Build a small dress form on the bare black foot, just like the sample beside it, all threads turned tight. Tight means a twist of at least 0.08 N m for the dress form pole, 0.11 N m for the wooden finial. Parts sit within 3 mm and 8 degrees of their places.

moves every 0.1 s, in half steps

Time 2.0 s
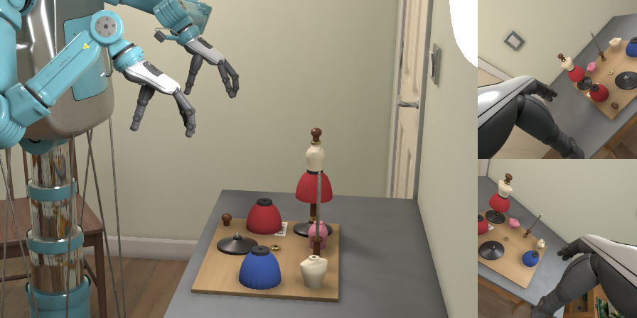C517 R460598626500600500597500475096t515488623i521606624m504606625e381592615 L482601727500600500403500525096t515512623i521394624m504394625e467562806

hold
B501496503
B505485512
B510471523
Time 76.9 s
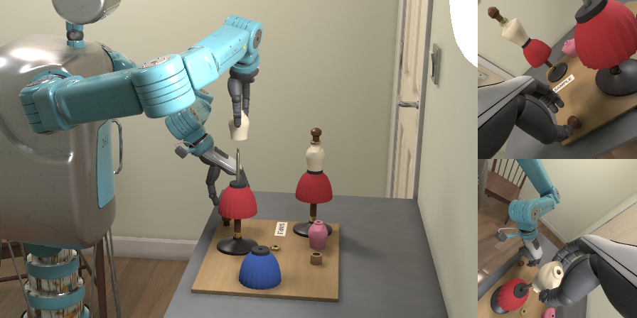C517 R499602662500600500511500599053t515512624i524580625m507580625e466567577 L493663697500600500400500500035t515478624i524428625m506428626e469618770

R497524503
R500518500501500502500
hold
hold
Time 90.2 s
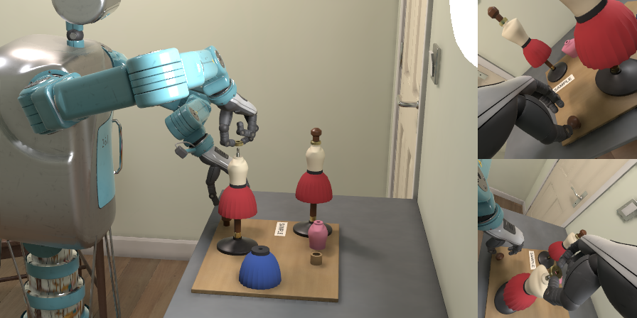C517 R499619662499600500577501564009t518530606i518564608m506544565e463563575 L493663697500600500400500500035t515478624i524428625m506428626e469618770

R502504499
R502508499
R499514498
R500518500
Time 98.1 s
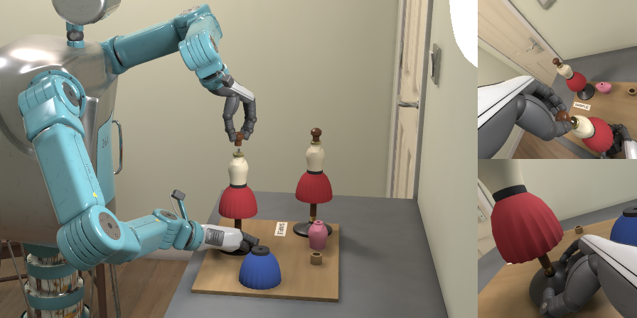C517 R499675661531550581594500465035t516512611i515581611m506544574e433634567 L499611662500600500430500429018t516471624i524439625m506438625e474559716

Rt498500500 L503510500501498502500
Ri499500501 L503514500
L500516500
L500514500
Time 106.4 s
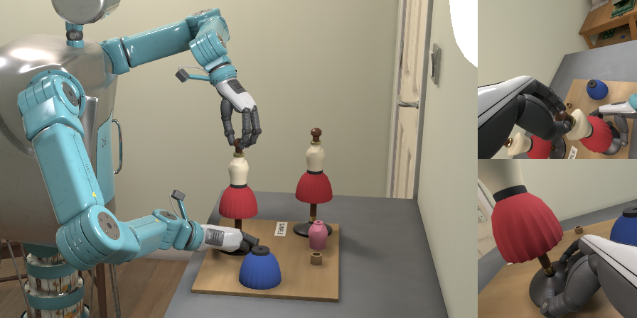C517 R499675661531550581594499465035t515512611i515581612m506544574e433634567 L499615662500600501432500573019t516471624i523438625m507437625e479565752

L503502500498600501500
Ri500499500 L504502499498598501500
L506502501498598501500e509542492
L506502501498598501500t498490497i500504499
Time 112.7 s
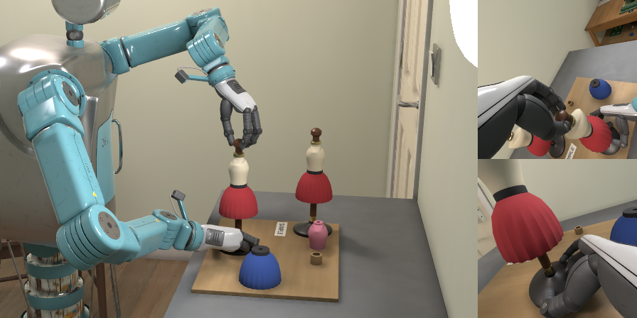C517 R499675661531550581594499465035t516512611i515581612m506544574e433634567 L499615662500600501427500568019t516471624i524437625m507436625e479564750

L503500500498602501500
L502500499498598501500
L502500499498596501500e509544498
Ri499500500 L503500497500598500500
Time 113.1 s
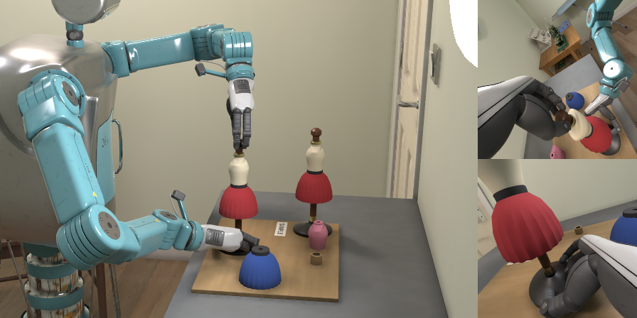C517 R499675661531550581594499465035t516512611i515581612m506544574e433634567 L500615662500600500488500599019t516471624i524437625m507436625e481574756

L503500497500602500500e513540453
L502502499500608500500
Ri499499501 L502500499500612500500t498490497i499503499
L500500497500612500500
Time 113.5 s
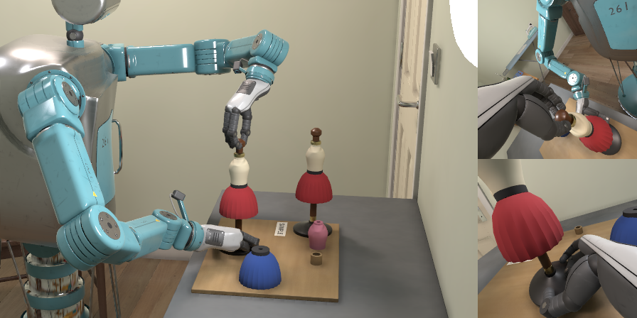C517 R499675661531550581594499465035t516512611i515582612m506544574e433634567 L500615662500600500560500580019t516471624i524437625m507437625e483582742

L499502498501606502500e491480380
L499502498501598502500e478458383
Rt497500501 L499500498502574499500
L499500498502548499500e482478432
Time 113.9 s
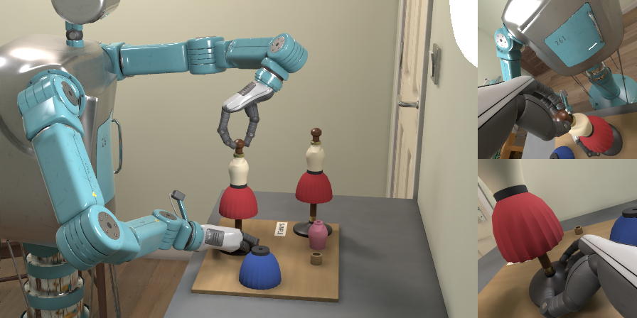C517 R499675661531550581594499465035t516512611i515581612m506544574e433634567 L500615662499600499595501531019t516471624i524437625m507437625e480577720

L500500500502526499500
Rt497499500
hold
hold
Lt499495499i500502500m500502500
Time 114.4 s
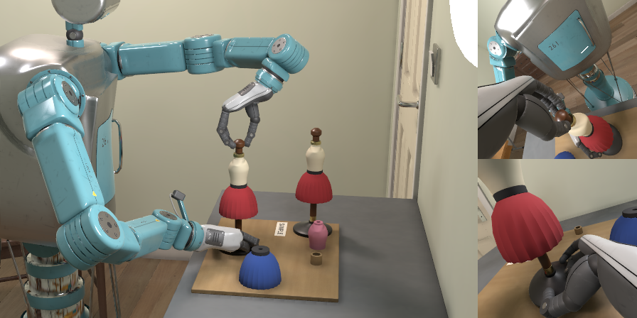C517 R499675661531550581594499465035t516512611i515581612m506544574e433634567 L500615662500600499597501524019t516471624i524437625m507436625e479576716

L500500497503496500500t500499500i500501500m500501500
L500500497503486500500t500501500i500499500m500499500
L500500500503472500500t500501500i500498500m500498500
L501502502502444499500t499502500i500498500m500497500
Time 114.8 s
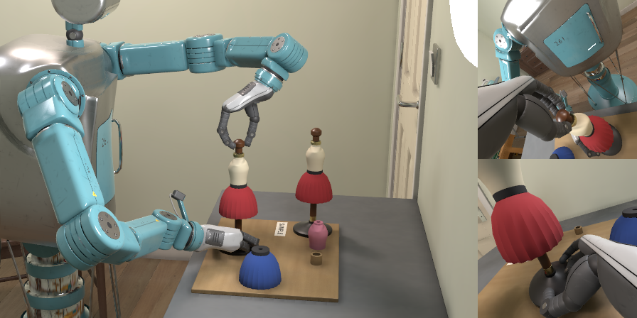C517 R499675661531550581594499465035t515512611i515581612m506544574e433634567 L500615662500600500593500538023t516473624i524435625m507435625e480576719

L501502502502420499500i500498500
Rt497499501i499500500 L501500502500402500500t500502500e512488618
L500500500500392500500i500498500m500499500
Rt498498501 L500500500498388501500t500501500m500498500e489458605
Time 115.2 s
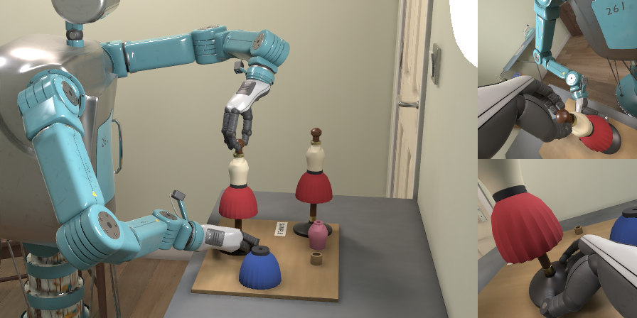C517 R499675661531550581594499465035t516512611i515581612m506544574e433634567 L500615662501600501554499584026t516474624i524433625m507433625e482574742

Rt498498500 L501500502498390501500
L501500502498398501500i500499500e469420554
L500500500497406500500
L500500500497412500500e454388494
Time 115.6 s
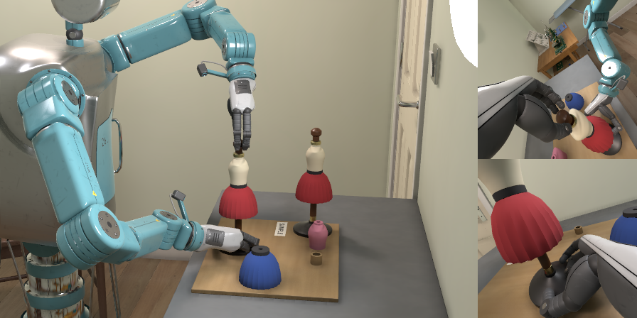C517 R499675661531550581594499465036t516512611i515581612m506544574e433633567 L500616662501600500476500597028t516475624i524432625m507431625e477558754

L500500500498416501500
L500500500500416500500
Rt497498501 L500500500500414500500e447418432
L500500500498412501500e473462442
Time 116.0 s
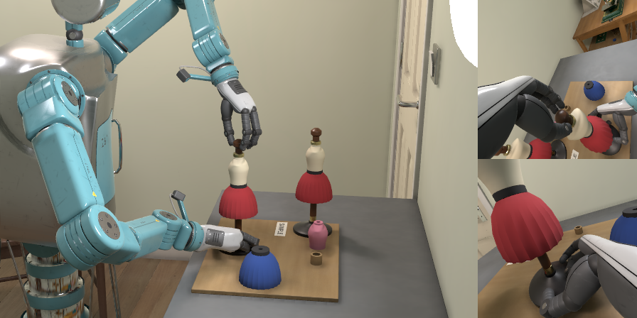C517 R499675661531550581594499465036t516512611i515581612m506544574e433634567 L500616662501600501425500566028t516475624i524432625m507431625e465537744

L503500500498408501500e503502453
Rt498497500 L504500499500398500500e507510440
L503500497500390500500e510520424
L500500497499388498500e523544424
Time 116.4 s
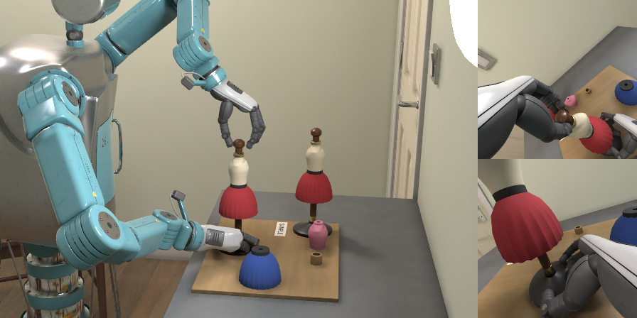C517 R499675661531550581594499465037t516510611i515581612m506544574e433634567 L500615662500600500400500509029t516475624i524432625m507431625e466538731

L499500498500392500500e536570431
Rt498498501 L500502500500398500500e536582437
L500502500500412500500e527576444
L498502501501438502500e518562456
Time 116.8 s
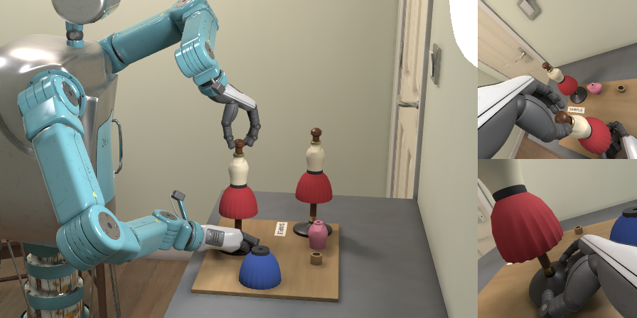C517 R499675661531550581594499465038t516510612i515581612m506544574e433634567 L500615662501600500419500441029t516475624i524431625m507431625e472553718

Rt498498500 L498502501501462502500
Le505522488
Rt498497500 L500502500500496500500
hold
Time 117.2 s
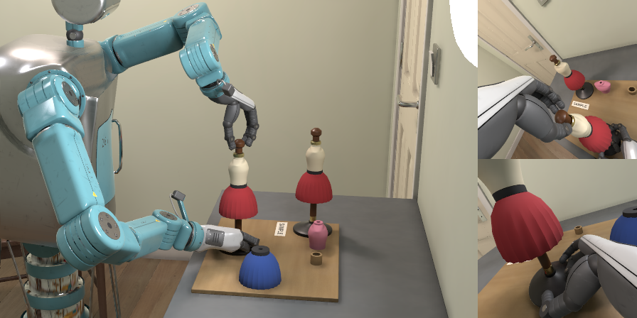C517 R499675661531550581594499465039t515508612i515581612m506544574e433634567 L500615662500600500431500428029t516475624i524431625m507431625e474559715

Rt499498500
Ri498501501 Lt500498500i500501500m500501500
L503500500500500500500t500495500i500505500m500505500
L503500500500498500500
Rt500499500 Lt499496500i500505500m500505500
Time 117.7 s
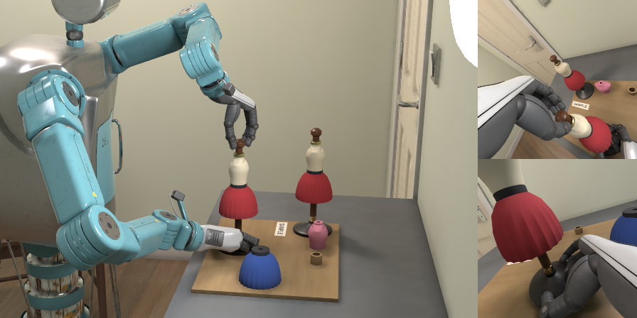C517 R499675661531550581594499465040t515507612i515581612m506544574e433634568 L500615662500600500431500428022t515472625i524436625m507435625e474559715

L502500499500500500500t500498500i499500500m499500500
Rt500501500 L502500499500512500500t500494498i499501499m499502499
Rt500504500 L500500500500526500500t501490497i499503499m500503498
Rt500505499 L501500502498550501500t501490497m500504498
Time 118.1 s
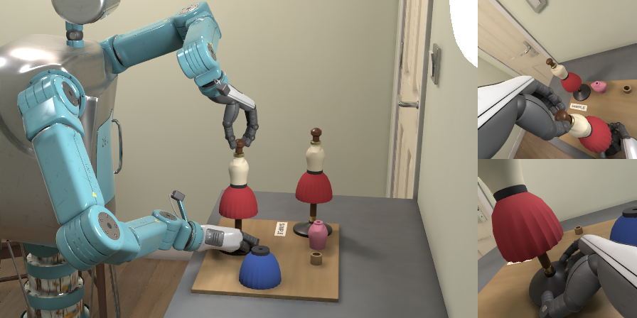C517 R499675661531550581594498465039t515509612i515582612m506544574e433634568 L500615662500600500422500437019t516470624i523436625m506435625e474558717

Rt500505499 L503500500498576501500i500505499m500505498e518500566
Rt500504499 L503500500500594500500
L501500502500604500500t499491498
Rt499502500 L501500502500610500500i499503499
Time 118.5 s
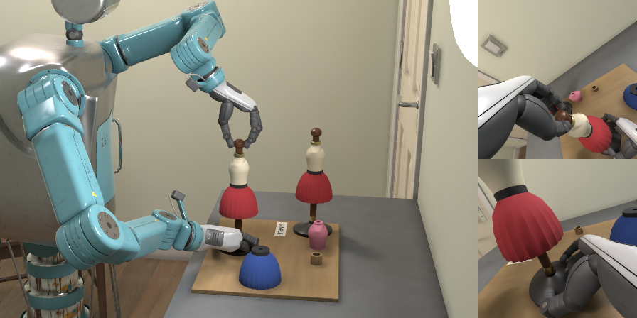C517 R499675661531550581594499465035t516513611i515582612m506544574e433634568 L500615662500600500400500501019t516471624i524438625m506436625e478559732

L503500500498612501500
L502500499498612501500
L503500500498610501500
Ri498499501 L503500500498606501500
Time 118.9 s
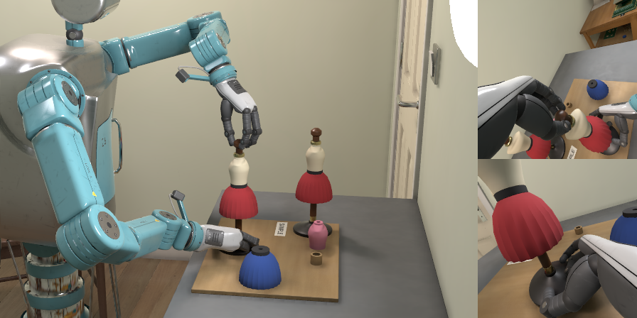C517 R499675661531550581594499465035t516513611i515582612m506544574e433634568 L499615662500600501431499572019t516471624i523437625m506436625e480566751

L503500500498600501500
Rt498501500 L504500499498596501500
L503500497498596501500e508538491
L503500497498598501500
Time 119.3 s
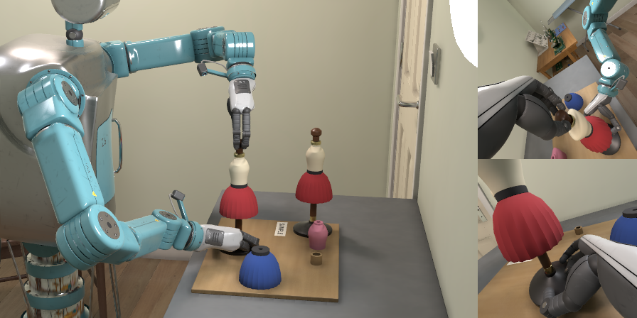C517 R499675661531550581594499465035t516513611i515582612m506544574e433634568 L500615662500600501484499599019t516470624i523437625m506436625e481576755

Ri499499500 L503500497500604500500
L503500497501610502500
L500502497500612503500e508514397
Rt497500499i499498500 L500502497500610503500
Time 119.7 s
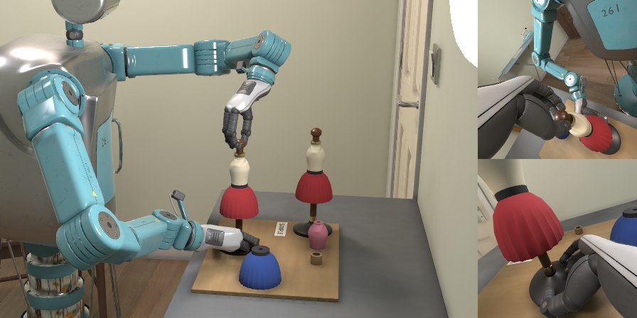C517 R499675661531550581593499465035t516513611i515582612m506544574e433634568 L500616662501600500557499582019t516470624i523437625m506436625e483582740

L500500497501604502500e487474381
L497500497501590502500e481460389
L497500497501566502500
L500500497501540502500t497491497i500504499m500504499e480480438
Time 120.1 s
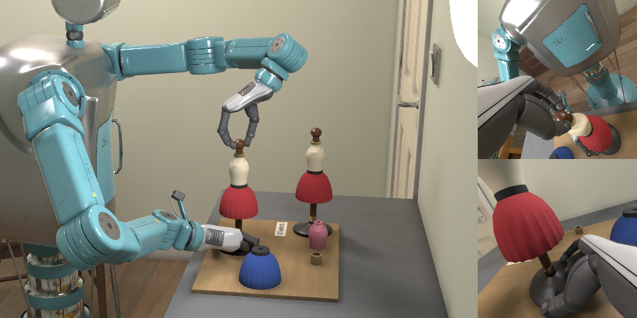C517 R499675661531550581594499465035t515513610i515582612m506544574e433634568 L500616662500600500595500532019t516470624i523437625m506436625e480577719

Ri499497501 L500500497501520502500
Rt497500501
hold
hold
L499500496500498500500t498492498
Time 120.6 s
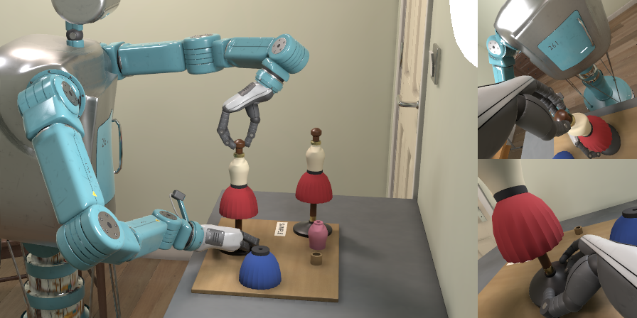C517 R499675661531550581593499465035t515512611i515581612m506544574e433634567 L500616662500600500597500524019t516470624i524437625m506436625e479575715

L500500497500496500500t499496499i500502499m500502499
L500500497500486500500t500501500i500499500m500499500
Ri500498500 L500500497501470502500
Rt498501500 L500500497501444502500t500502500i500498500m500498500
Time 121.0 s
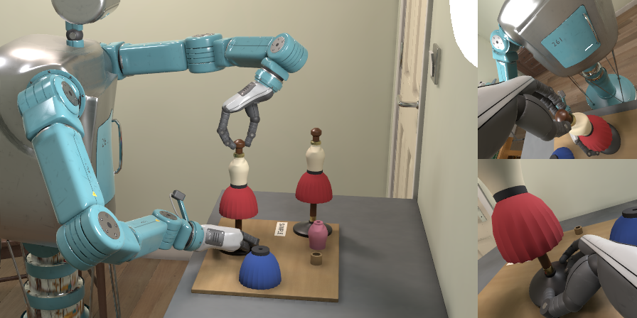C517 R499675661531550581594499465035t515512611i515581612m506544574e433634567 L500615662500600500594500534022t516472624i524436625m506435625e480575719

L500500500500420500500t500502500i500498500m500497500
Ri499498499 L501500502500402500500t500502500i500498500e511492620
L501500502498392501500
L500500500498390501500i500498500m500499500e488466608
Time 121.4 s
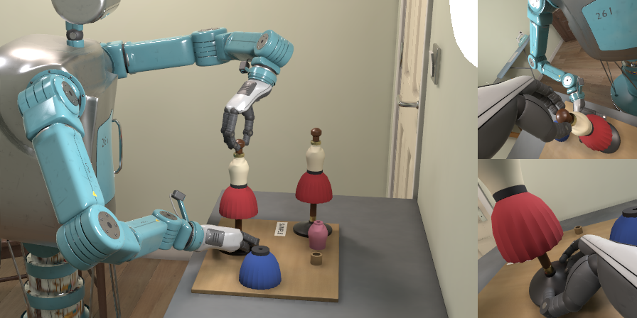C517 R499675661531550581594499465035t516513611i515582612m506544574e433634567 L500616662501600501554499584026t516474624i524433625m506432625e482574742

Rt497500501 L500500500498390501500t500501500
Ri499497500e497504503 L500500500498398501500e471420555
L500500500497406500500i499499500
L500500500497412500500e455388496
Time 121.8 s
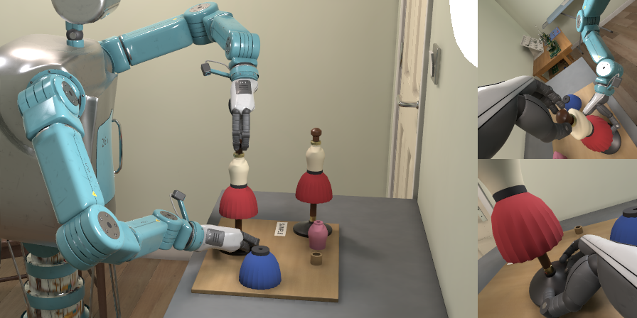C517 R499675661531550581594499465035t515512611i515582612m506544574e433634567 L500616662501600501483499599028t516474624i524432625m506431625e477559754

L500500500498414501500
L500500500498416501500
L500500500498414501500e461434447
L502500499500412500500t500501500e486476452
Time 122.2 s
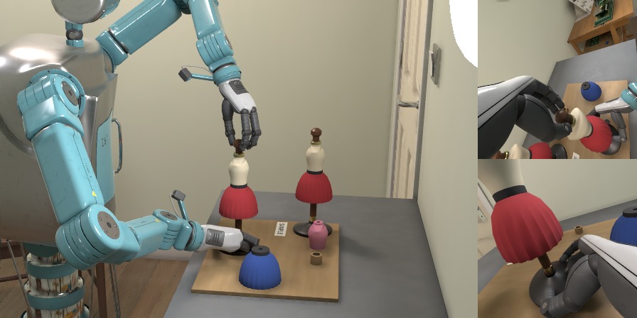C517 R499675661531550581594499465035t515513611i515582612m506544574e433634567 L499616662500600501430500572028t516474624i523431625m506431625e467539745

Rt497500500 L504500499500408500500
L503498497499400498500
Ri499497500 L502498499499392498500e495502416
L502500499499388498500e521542422
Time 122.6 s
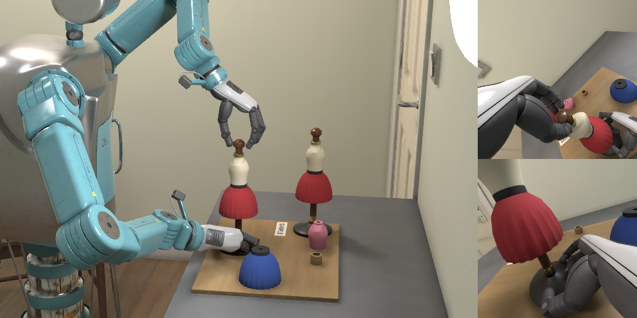C517 R499675661531550581594499465035t515512611i515582612m506544574e433634567 L500615662501600500400500509029t515475624i523431625m506431625e465537731

L500502500498390501500e538572430
L499502498498398501500e536580437
L500502500501412502500e529580445
L498502501501438502500e519562461
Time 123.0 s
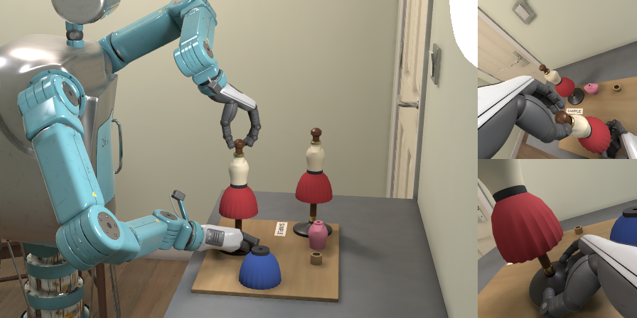C517 R499675661531550581594499465035t515512611i515581612m506544574e433634567 L500615662500600500419500441029t515475624i523431625m506431625e472552718

L500502503500462500500e511540473
L501502502
Rt496500501 L500502500500496500500
L500502500
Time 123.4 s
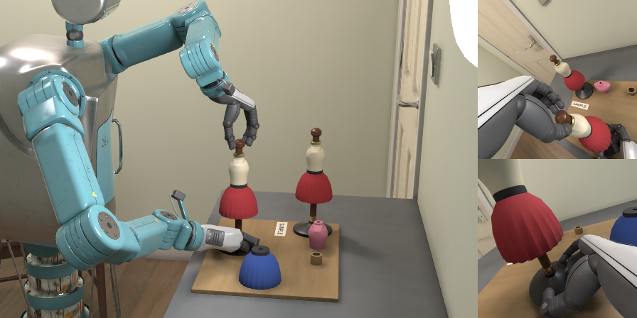C517 R499675661531550581594499465035t515512611i515581612m506544574e433634567 L500615662500600500431500428029t515475624i523431625m506431625e473557715

hold
hold
hold
Rt496501500
L503500500
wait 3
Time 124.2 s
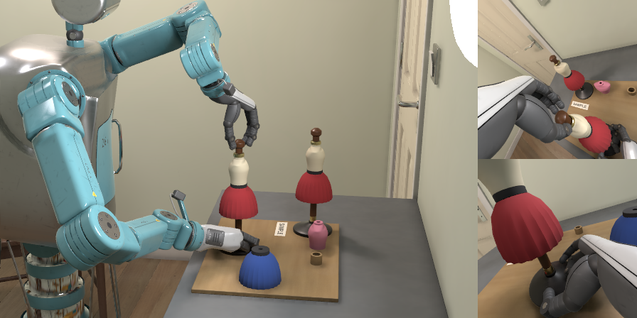C517 R499675661531550581594499465035t515512611i515581612m506544574e433634567 L500615662500600500431500428029t515475624i523431625m506431625e473557715

L500500500501498502500t500496500i500503500m500504500
Li500504500m500505500
Lt500496500i500504500m500505500
Ri499496499 L501502502500502500500t500496500i500504500m500504500
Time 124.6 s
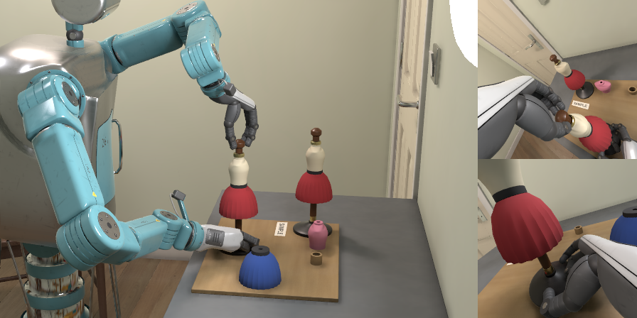C517 R499675661531550581594499465035t515512611i515581612m506544574e433634567 L500615662500600500431500428022t516472624i523435625m506436625e473558715

L501502502500514500500t499500500i500499500m500501500
L500502500500530500500t500496499i500501500m500502499
L500502500500556500500t500492498i500502499m500503498e520512549
Rt497501500 L503500500500580500500t500490497i500504499m500504498
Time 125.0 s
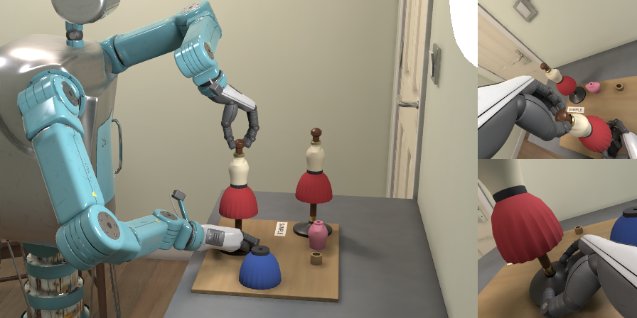C517 R499675661531550581594499465035t515512611i515581612m506544574e433634567 L500616662500600501413500451020t516471624i524436625m506436625e475558720

L503500500500596500500
L502500499500606500500t500490498m500505499
L503500500498610501500e510510603
L501500502498612501500
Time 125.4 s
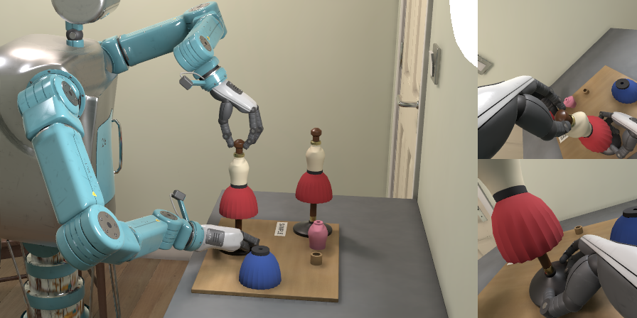C517 R499675661531550581594499465035t515512611i515581612m506544574e433634567 L500616662500600501403500524019t516471624i524437625m506437625e479560739

L500500500498612501500
L502500499498610501500
L503500500497604500500e502544556
L503502500497600500500
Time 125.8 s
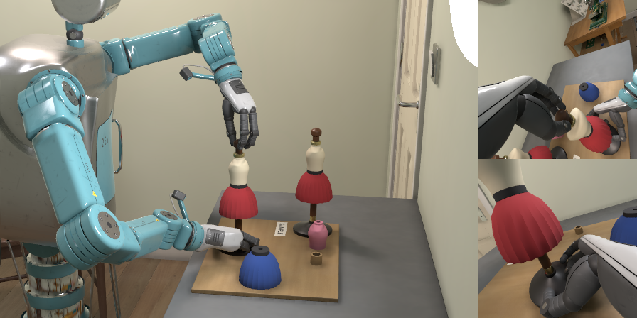C517 R499675661531550581594499465035t515512611i515581612m506544574e433634567 L500616662500600501440500580019t516471624i524437625m506437625e480568755

Rt498501500 L503500500500598500500
Ri500496500 L503502500500596500500e511544485
L503502497500600500500
L502500499500606500500
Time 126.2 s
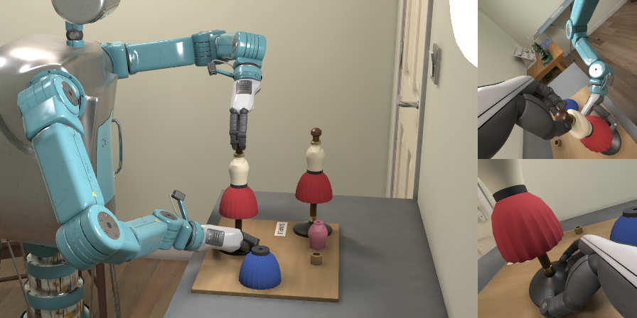C517 R499675661531550581594499465035t516512611i515581612m506544574e433634567 L500616662500600500515500599019t517471624i524437625m506437625e482578753

L502500499500610500500
L502502499500612500500e505510397
L499502498500610500500
L499502498502604499500e487470381
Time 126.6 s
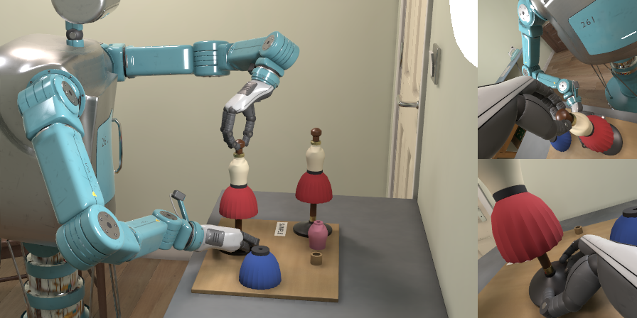C517 R499675661531550581594499465035t516512611i515581612m506544574e433634568 L500616662500600498574501567019t518470624i524436625m506437625e483582734

L497502500503586500500t497491497i499505499e479460393
Ri499497500 L500500500503562500500
L498500501502538499500
hold
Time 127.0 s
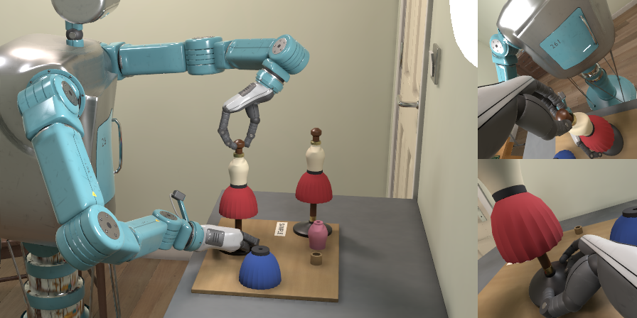C517 R499675661531550581594499465035t516512611i515581612m506544574e433634568 L500616662499600498597501526018t518470624i524436625m506438625e479577717

hold
hold
Lt497495499i500502499m500502499
Rt497502499 L500500500502498499500t500499500i500501500m500501500
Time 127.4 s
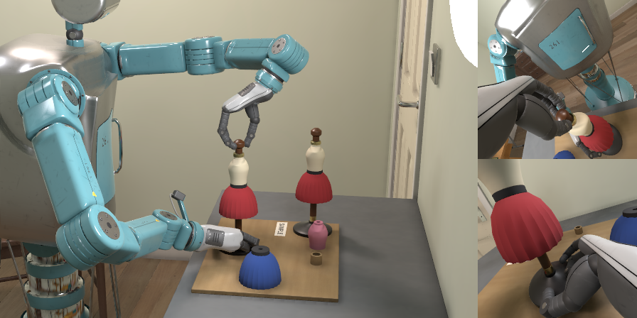C517 R499675661531550581594499465035t516512611i515581612m506544574e433634568 L500616662500600499597501525019t518471624i524436625m506438625e479576717

Ri499497501 L500500500502488499500t500501500i500499500m500499500
L501500502500470500500t500501500i500498500m500498500e513494538
L501502502500442500500t500502500i500497500m500497500
L503502500500418500500t500502500i500497500m500497500
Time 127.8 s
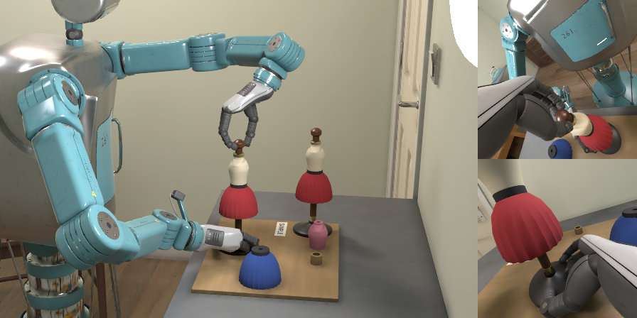C517 R499675661531550581593499464035t516513611i515581612m506544574e433634568 L500616662501600500589499546023t518473624i524434625m506436625e481576725

Rt497501500 L501502502500400500500e510490619
L500500500498390501500t499501500m500497500
L500498500498386501500t498501500i500499500m500497500e486456605
L502498499497388500500t497501500
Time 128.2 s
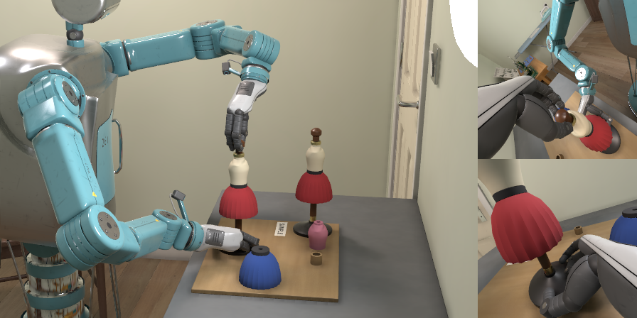C517 R499675661531550581593499464035t515512611i515581612m506544574e433634567 L500616662501600501523499597028t517475624i524432625m506432625e481571748

Ri499498500 L500498500497396500500e466408549
L500500500497406500500
L503500500498412501500e452386483
L502500499498416501500
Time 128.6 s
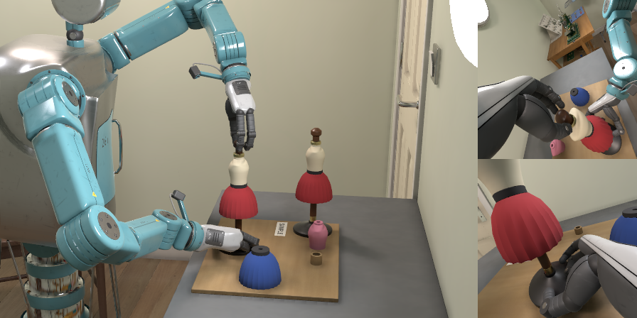C517 R499675661531550581594499465035t515512611i515581612m506544574e433634567 L500616662501600501458500591029t515475624i524431625m506431625e473551752

Ri499498500 L500500500498418501500
L500500500500414500500e460438442
L500500500500408500500e489482452
L502500499499418498500e509510464
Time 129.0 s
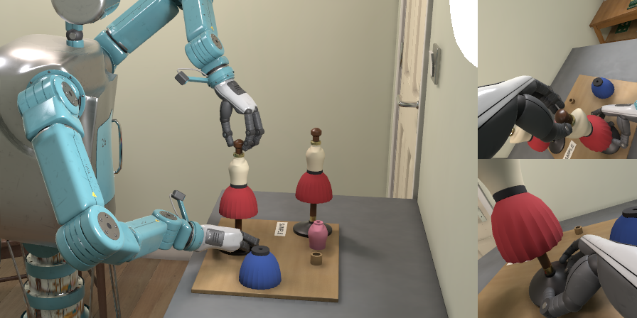C517 R499675661531550581594499465035t515513611i515581612m506544574e433634568 L500616662500600501417499556029t515475624i524431625m506431625e466537741

Ri499498499 L503498497497442500500
L502500499498466501500
L500500500500486500500
Ri499498500
